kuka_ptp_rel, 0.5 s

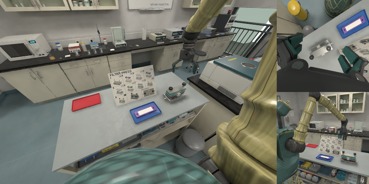R joints 159 7 -21 108 -4 -63 17, 589 -451 346, -24 0 -97, 59 79 -14, 112. Torso joints 685. Base. Head -14 44. Camera 130 -20 687, 70 -17 -69, -24 -97 0

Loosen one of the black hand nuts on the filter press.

PTP_REL {A1 -1.15, A2 9.53, A3 7.28, A4 0.68, A5 -12.76, A6 2.59, A7 29.32}
